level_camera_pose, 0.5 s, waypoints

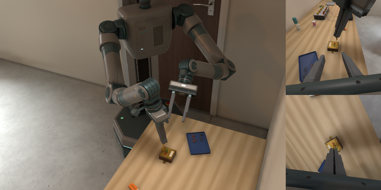R 28 928 865, 19 97 -14, -38 20 90, 2. L 93 917 990, -29 57 -77, -96 -13 26, 56. Camera 1026, -4 62 79, 100 7 0
R507732466519597486462520590002 L523729497471557423404487526056

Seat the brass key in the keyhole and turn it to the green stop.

R511733464524597509469499595000
